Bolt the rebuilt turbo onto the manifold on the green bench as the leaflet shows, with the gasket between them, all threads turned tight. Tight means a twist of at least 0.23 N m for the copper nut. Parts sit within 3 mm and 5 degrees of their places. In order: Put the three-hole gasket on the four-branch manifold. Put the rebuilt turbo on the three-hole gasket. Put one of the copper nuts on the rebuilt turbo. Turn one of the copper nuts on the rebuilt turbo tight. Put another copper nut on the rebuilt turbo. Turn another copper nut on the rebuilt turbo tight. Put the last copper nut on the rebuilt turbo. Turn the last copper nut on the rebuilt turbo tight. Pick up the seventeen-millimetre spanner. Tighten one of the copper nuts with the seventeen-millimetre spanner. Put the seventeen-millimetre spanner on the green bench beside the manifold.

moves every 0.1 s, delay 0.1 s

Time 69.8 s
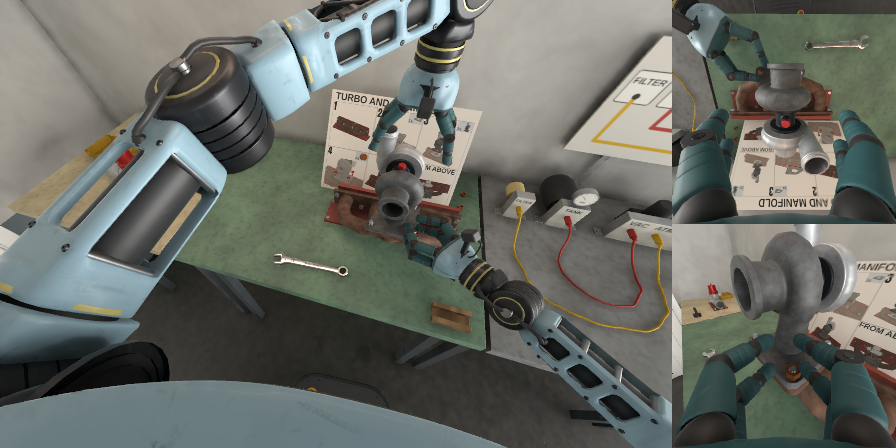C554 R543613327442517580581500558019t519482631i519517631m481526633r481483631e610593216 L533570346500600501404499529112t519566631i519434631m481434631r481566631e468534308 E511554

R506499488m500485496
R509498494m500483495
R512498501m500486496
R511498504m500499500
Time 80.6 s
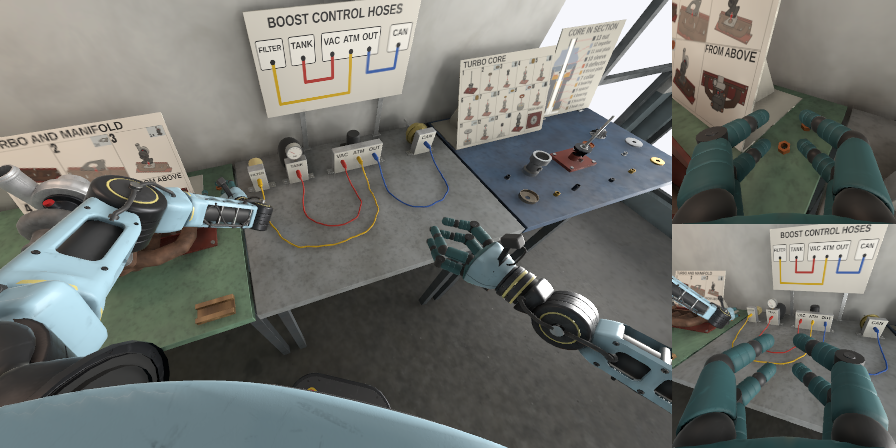C554 R552604320442517580581500559019t519482631i519517631m481517631r481483631e624568216 L404644384422524558560500580030t519523631i519477631m481477631r481523631e421575307 E511554

L491516505
L493512504
L496508502
L497505501
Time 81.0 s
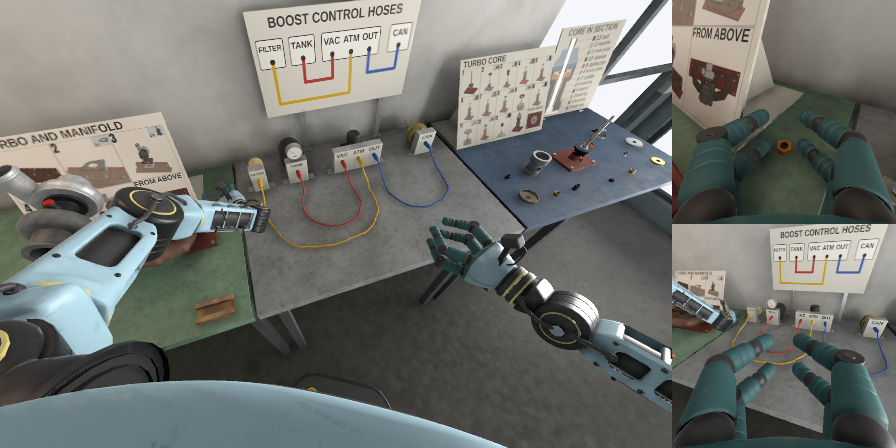C554 R552604320442517580581500559019t519482631i519517631m481517631r481483631e624568216 L401649386422524558560500580030t519523631i519477631m481477631r481523631e424580306 E511554

hold
hold
hold
hold
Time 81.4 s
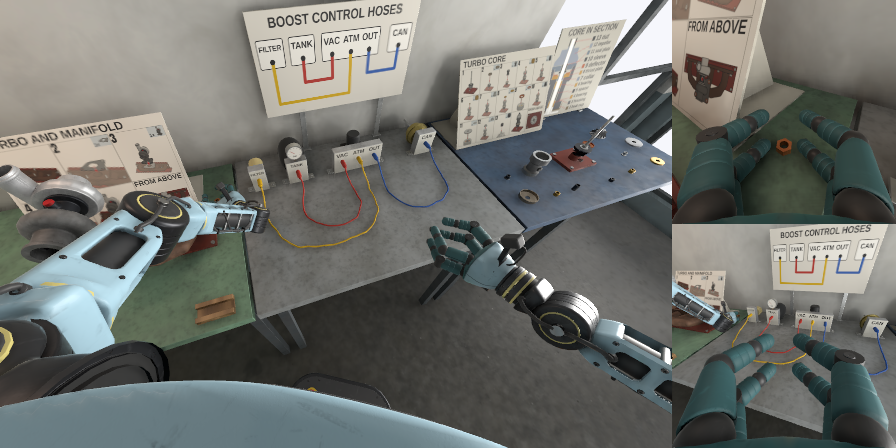C554 R552604320442517580581500559019t519482631i519517631m481517631r481483631e624568216 L401650386423524559560500580030t519523631i519477631m481477631r481523631e425580306 E511554

Lt500494500i500505500m500505500r500495500
hold
Lt500494500m500505500r500495500
Lt500494500i500505500m500505500r500495500
Lt500494500m500505500r500495500
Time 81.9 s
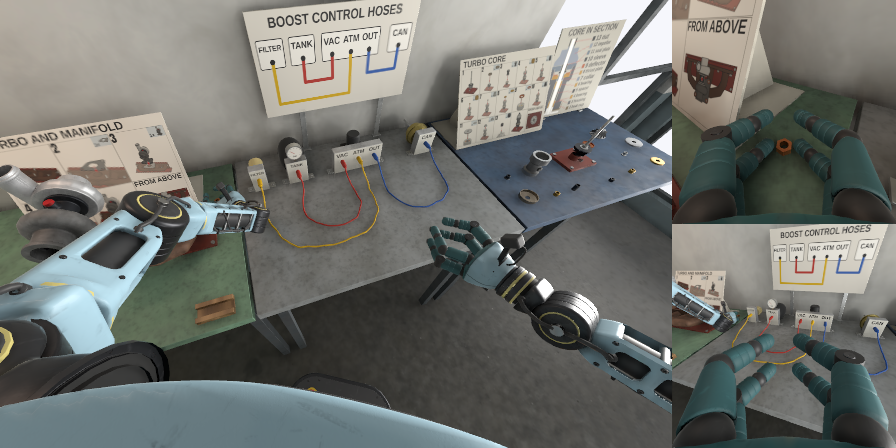C554 R552604320442517580581500559019t519482631i519517631m481517631r481483631e624568216 L401650386423524559560500580017t519516631i519482631m481482631r481518631e425580306 E511554

Lt500494500i500504500m500505500r500495500
Lt500494500i500504500m500505500r500494500
Lt500494500i500504501m500501500r500499500
Lt500494499i500504500
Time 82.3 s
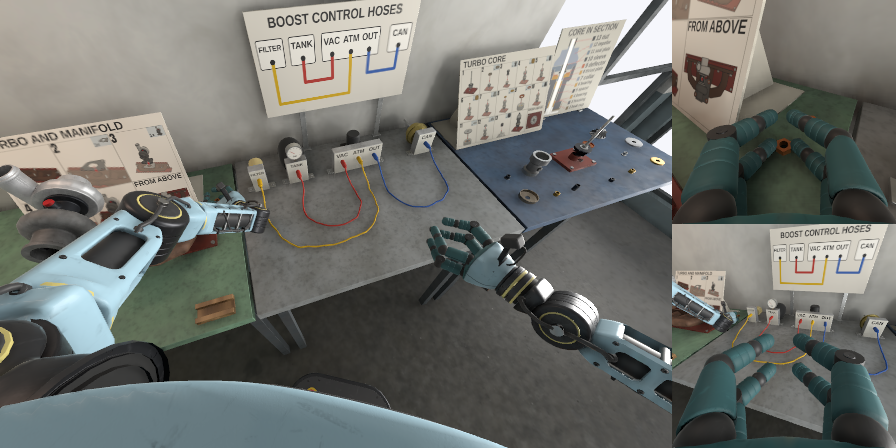C554 R552604320442517580581500559019t519482631i519517631m481517631r481483631e624568216 L401650386423524559560500580005t519508631i519487631m481484632r481515632e425580306 E511554

Lt500496500i500505500r500500499
Lt500498500i500506500
Li500505500
Lt500499499i500502499m500503499r500498499
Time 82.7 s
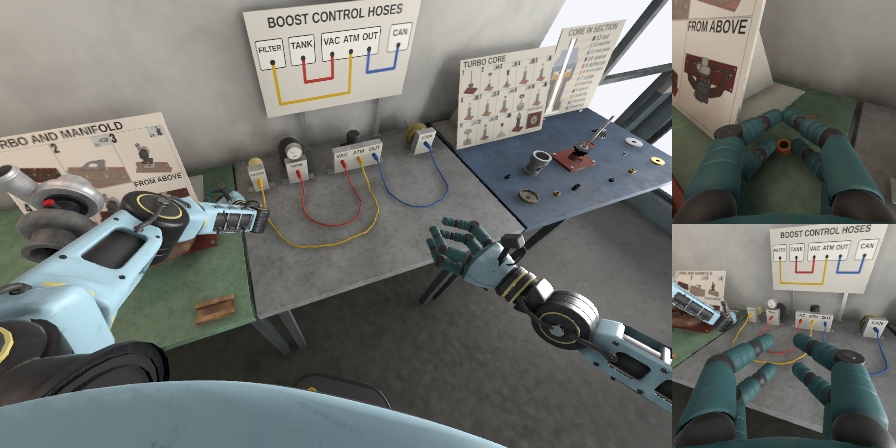C554 R552604320442517580581500559019t519482631i519517631m481517631r481483631e624568216 L401650386423524559560500580000t519505632i519491632m481484632r481516631e425580306 E511554

Lt500496498i500505497m500507498r500493498
hold
hold
Lm500506498
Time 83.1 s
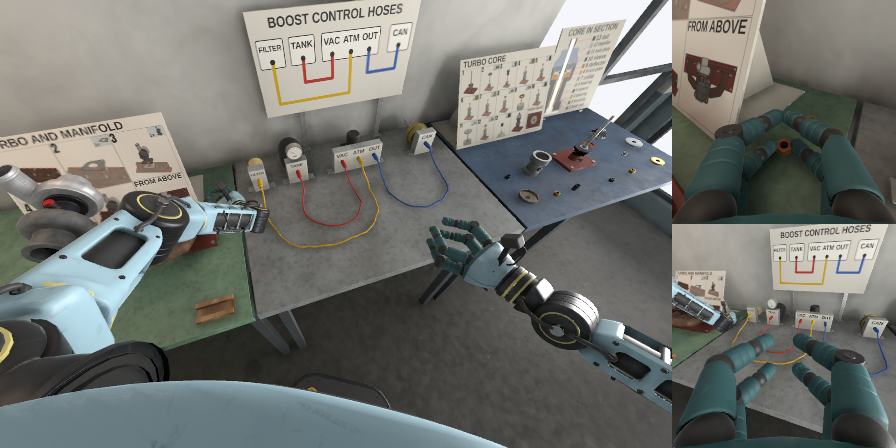C554 R552604320442517580581500559019t519482631i519517631m481517631r481483631e624568216 L401650386423524559560500580000t519504631i519492631m481485631r481515631e425580306 E511554

R499496500501501502500 L500499499
R497490503502502504500 L500497499
R497480510504506510500 L500490499
R501467518506512516500 L499479499
R513465525506521519500 L503468497i500504498
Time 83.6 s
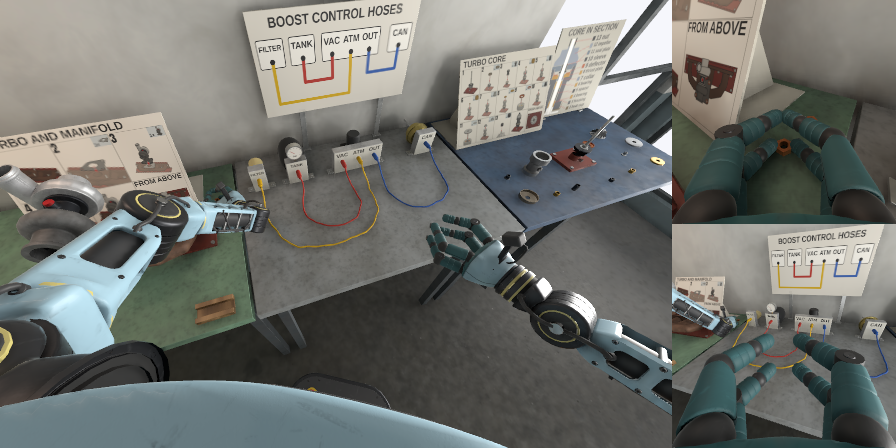C554 R551600322444512582583504556019t519482631i519517631m481517631r481483631e622573215 L401649386423524559560500580000t519504631i519492631m481485631r481515631e423578306 E511554

R530472530503530517500 L508460493
R546489528496537511500 L517458487
R557507520489539503500 L527458481499500500500
R562521509483538497500 L537462474498501499500t500498499
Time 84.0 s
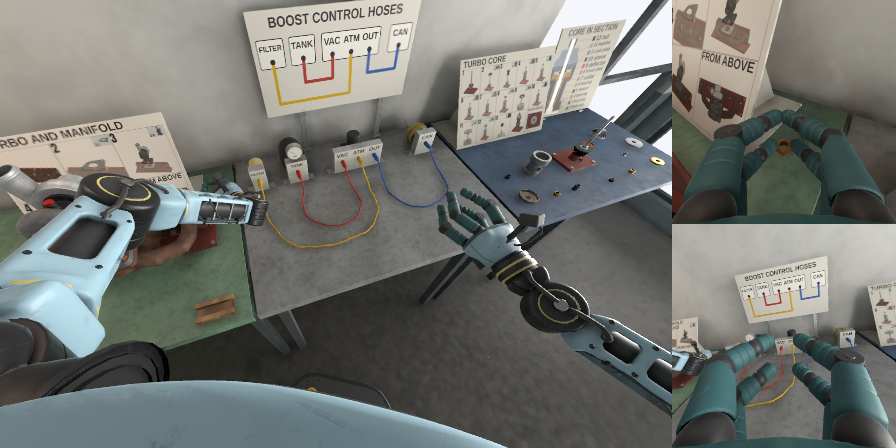C554 R562591332472502596594519528019t519482631i519517631m481517631r481483631e622575219 L405637384423525559561500580000t519504631i519491631m481485631r481515631e415568307 E511554

R563528498480535492500 L543467467496503497500
R560530490478531490500e506483508 L549471459493505495500e488477499
R555529484478527489500e508474512 L554474452490508492500
R547524482480523490500e509470514 L558477448487509491500
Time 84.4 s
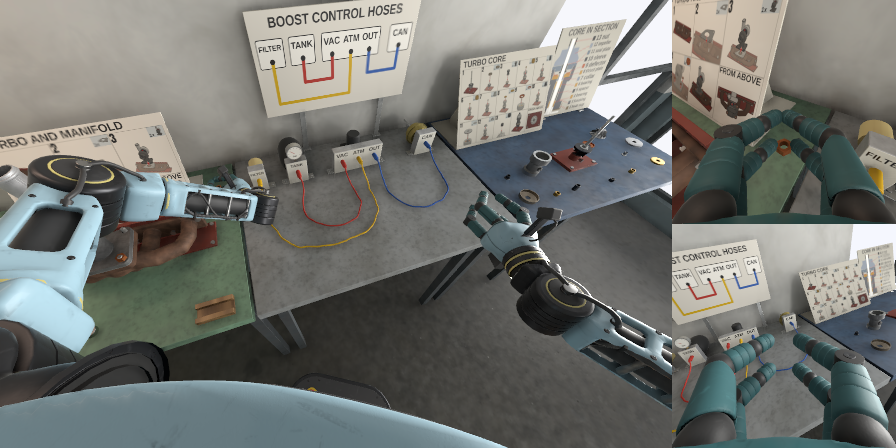C554 R582600332509523597598513488018t519483631i519517631m481517631r481483631e624569222 L419627373427531561564501577000t519504631i519491631m481485631r481515631e409560306 E511554

R537518483485518491500e507474513 L558479446486510489500i500504498
R526511486489513494500e505481509 L557481447485510489500
R515506491 L555482448485511489500
L554483449485511489500
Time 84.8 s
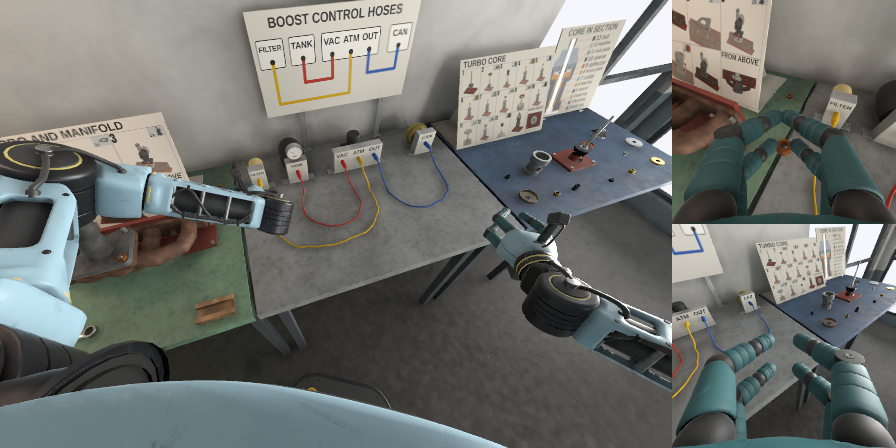C554 R594606327529536589595501468019t519483631i519517631m481517631r481483631e626562225 L438620356439549563573504568000t519504631i519491631m481485631r481515631e407556305 E511554

L554483449485511489500
L554484449485510488500
L554484449486510488500e520485512
Re500501500 L553484450486510488500i500503499e526476514
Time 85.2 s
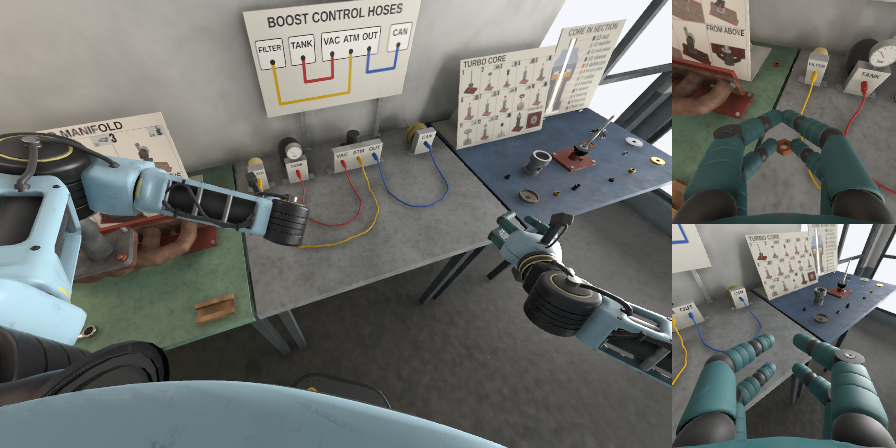C554 R595607327531538587594500466019t519482631i519517631m481517631r481483631e626562225 L456615340455566560581504558000t519504631i519491630m481485631r481515631e410554308 E511554

Re500501500 L551484452486510489500e529475514
L545486457487509490500e526475511
L535490466489507493500e523482508
L523493477493505495500e516488505
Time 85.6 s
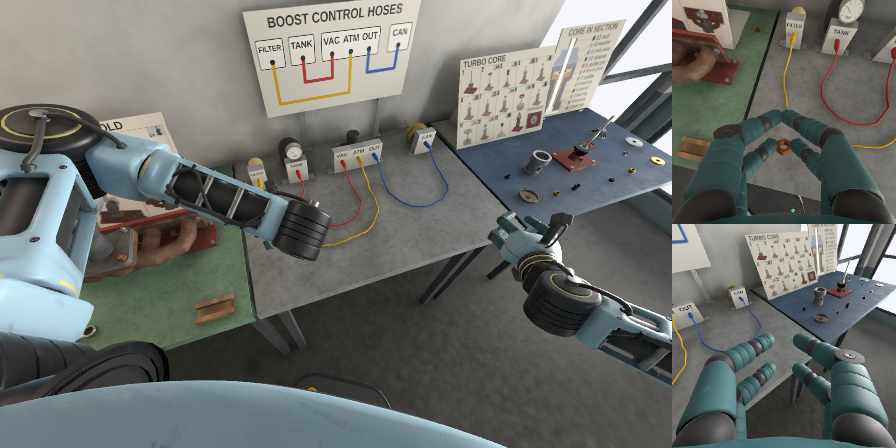C554 R595607327531538587594500466019t519482631i519517631m481517631r481483631e626562225 L473611326470578554588501548000t519504631i519491631m481485631r481515631e419546312 E511554

L512497487e509494503
hold
hold
hold
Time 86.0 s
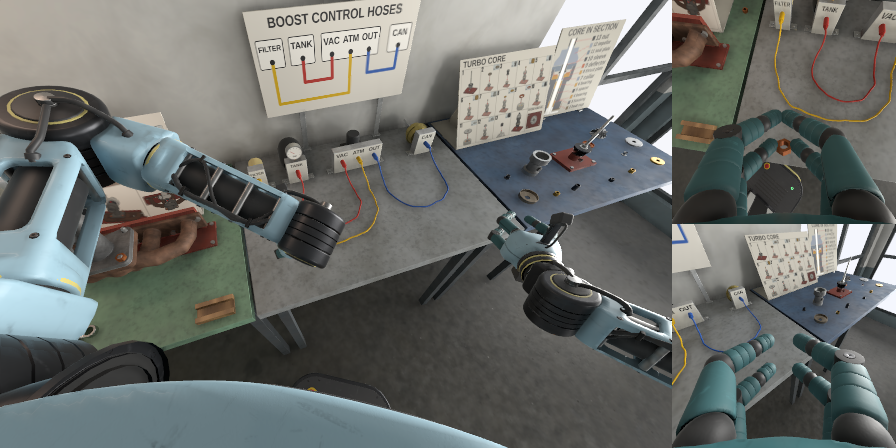C554 R595607327531538587594500466019t519482631i519517631m481517631r481483631e626562225 L478610321474582551589500545000t519504631i519491631m481485631r481515631e421544312 E511554

hold
B500501502
B500504508
B500509517
B500514528
